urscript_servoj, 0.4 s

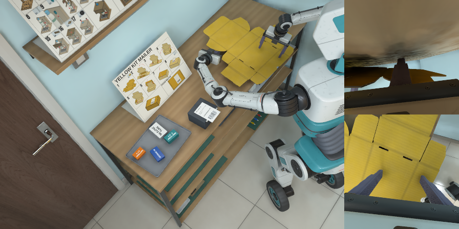R joints 101 12 -107 81 92 -68 121, 549 -5 35, 23 8 -97, -76 -61 -22, 115. L joints 62 41 -66 48 138 -48 98, 707 239 25, 55 -73 -41, 80 60 0, 0. Torso joints 254. Base. Camera -531 778 1400, 56 -6 -83, -34 -93 -15
servoj([1.7543, 0.2023, -1.8718, 1.4066, 1.6066, -1.1877, 2.1122]) # right
rq_move(25) # right
servoj([1.0825, 0.7188, -1.1560, 0.8445, 2.4144, -0.8382, 1.7052]) # left
rq_move(255) # left
set_torso([0.254])
set_base([0.000, 0.000, 0.0000])

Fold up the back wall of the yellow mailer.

servoj([1.8197, 0.2190, -1.9561, 1.6097, 1.3715, -1.0705, 1.8550]) # right
rq_move(44) # right
servoj([1.0825, 0.7201, -1.1571, 0.8464, 2.4138, -0.8371, 1.7064]) # left
rq_move(254) # left
set_base([0.000, 0.000, 0.0003])
